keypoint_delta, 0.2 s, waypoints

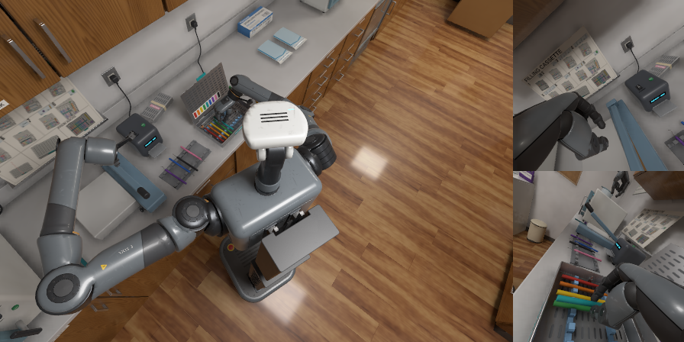R -130 1071 809, -12 98 -17, -86 -19 -48, 0, tips 16 35 123, 24 55 125, 6 45 63, -13 42 57. L -472 808 424, 0 100 0, 84 0 -55, 5, tips 16 -31 123, 25 -61 125, 6 -44 75, -13 -40 67. Base. Camera 1121, 4 90 44, 100 -4 0

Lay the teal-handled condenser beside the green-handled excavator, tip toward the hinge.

R509506511501500503501501503t501506498i499493497m500500500r500499501 L500500500497500502504500497t500500500i500500500m500500500r500500500 B500500500
